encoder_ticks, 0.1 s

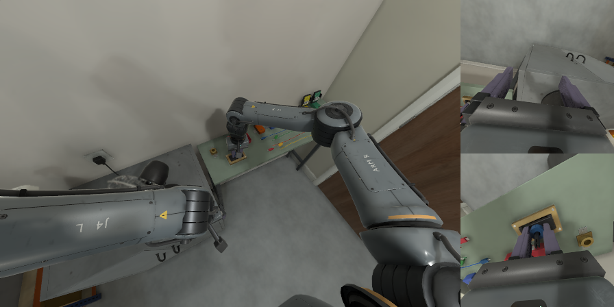R joints 87 30 -105 72 -73 2 146, 573 -237 41, 0 0 -100, 24 97 0, 27. L joints 127 -1 -127 123 -41 13 -152, 321 5 136, 0 0 -100, 0 100 0, 94. Torso joints 491. Camera 221 -30 711, 47 -23 -85, -44 -90 0
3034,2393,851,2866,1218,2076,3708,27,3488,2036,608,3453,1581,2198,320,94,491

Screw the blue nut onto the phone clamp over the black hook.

3029,2393,857,2863,1215,2071,3732,39,3488,2036,609,3453,1581,2198,320,94,491
